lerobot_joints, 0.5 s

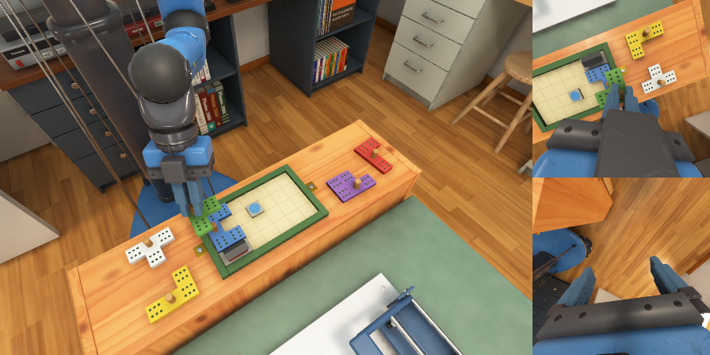R joints 26 22 89 0 -109 109, 512 -427 82, 1 0 -100, 71 -71 1, 94. L joints -25 9 106 2 -93 -6, 510 7 94, 32 -19 -93, -52 -85 0, 12. Torso joints 790. Base. Camera 807 -5 530, -51 28 -81, 53 84 -5
{"right_j1.pos": 26.2, "right_j2.pos": 21.5, "right_j3.pos": 88.7, "right_j4.pos": 0.5, "right_j5.pos": -109.5, "right_j6.pos": 108.9, "right_grip.pos": 100, "left_j1.pos": -24.8, "left_j2.pos": 8.8, "left_j3.pos": 106.1, "left_j4.pos": 2.5, "left_j5.pos": -93.3, "left_j6.pos": -6.0, "left_grip.pos": 12, "t1.pos": 790.2, "forward.pos": 0.0, "left.pos": 0.0, "turn_left.pos": 0.0}

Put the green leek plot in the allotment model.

{"right_j1.pos": 26.2, "right_j2.pos": 21.5, "right_j3.pos": 88.6, "right_j4.pos": 0.4, "right_j5.pos": -109.5, "right_j6.pos": 108.9, "right_grip.pos": 100, "left_j1.pos": -4.7, "left_j2.pos": 2.3, "left_j3.pos": 112.9, "left_j4.pos": 9.0, "left_j5.pos": -95.7, "left_j6.pos": -23.0, "left_grip.pos": 0, "t1.pos": 790.1, "forward.pos": 0.2, "left.pos": -0.2, "turn_left.pos": 0.0}
